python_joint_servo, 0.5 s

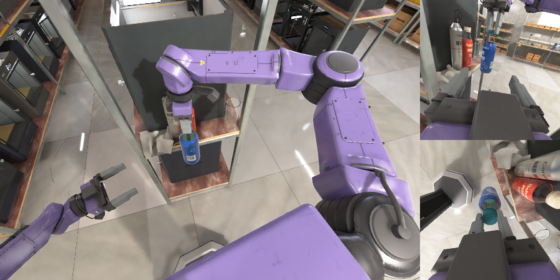R joints 102 38 83 100 65 108 138, 498 -121 244, 0 -1 -100, 94 -35 0, 32. L joints 36 65 109 104 12 -51 -112, 445 114 147, 18 -98 0, -98 -18 0, 94. Torso joints 767. Camera 117 -30 699, 53 -24 -81, -41 -91 0
right.servo_j([1.780, 0.657, 1.445, 1.745, 1.130, 1.883, 2.401])
right.gripper.move(0.032)
left.servo_j([0.634, 1.138, 1.898, 1.815, 0.201, -0.892, -1.961])
left.gripper.move(0.094)
torso.move(0.767)

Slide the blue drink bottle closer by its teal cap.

right.servo_j([1.742, 0.357, 1.508, 1.652, 1.123, 1.893, 2.708])
right.gripper.move(0.022)
left.servo_j([0.639, 1.125, 1.894, 1.816, 0.191, -0.874, -1.963])
